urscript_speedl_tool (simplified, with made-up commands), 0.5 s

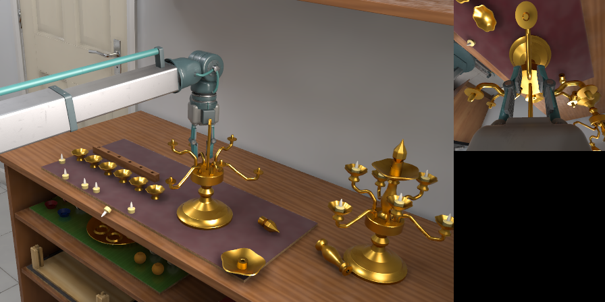R -28 551 1214, 2 100 -7, 94 1 34, 28. Base. Camera 721, 3 41 91, 100 -7 0

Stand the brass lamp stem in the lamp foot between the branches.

speedl(in_tool([-0.011, 0.073, -0.146, 0.00, 0.00, 0.00]), a=5)
rq_move(182)
set_base([0.000, 0.000, 0.000])
